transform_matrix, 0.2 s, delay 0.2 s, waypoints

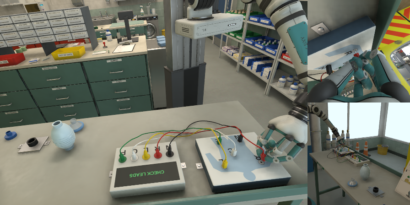R 723 -204 909, 2 -65 -76, 1 -76 65, 24, tips 0 32 89, 9 2 140, -3 -11 124, 8 -14 107, -14 1 143. Base. Camera 933 -630 1381, -79 27 -54, 38 92 -10
matrix: 1.000 0.010 0.017 0.723 0.018 -0.761 -0.648 -0.204 0.006 0.649 -0.761 0.909; gripper: 0.024; thumb: 0.000 0.032 0.089; index: 0.009 0.002 0.140; middle: -0.003 -0.011 0.124; ring: 0.008 -0.014 0.107; little: -0.014 0.001 0.143
base: 0.000 0.000 0.000

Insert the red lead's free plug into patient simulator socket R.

matrix: 1.000 0.012 0.015 0.723 0.019 -0.762 -0.647 -0.204 0.004 0.647 -0.762 0.905; gripper: 0.029; thumb: 0.000 0.028 0.100; index: -0.007 0.000 0.129; middle: -0.011 -0.016 0.112; ring: 0.012 -0.017 0.093; little: 0.003 0.001 0.133
